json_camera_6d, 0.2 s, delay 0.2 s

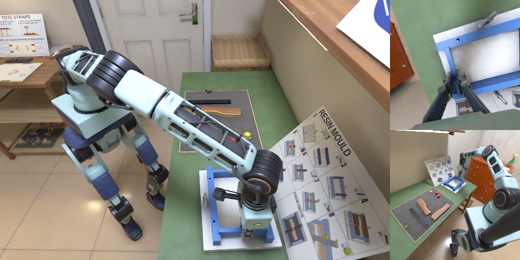R 144 284 609, 4 72 69, -2 -69 72, 11. Base. Camera 709, -4 -72 -70
{"arm": {"position": [0.144, 0.284, 0.609], "rotation": [-0.999, 0.048, 0.015, -0.023, -0.693, 0.720], "gripper": 0.011}, "base": [0.000, 0.000, 0.000]}

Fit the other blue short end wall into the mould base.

{"arm": {"position": [0.144, 0.290, 0.615], "rotation": [-0.999, 0.048, 0.015, -0.022, -0.693, 0.721], "gripper": 0.000}, "base": [0.000, 0.000, 0.000]}
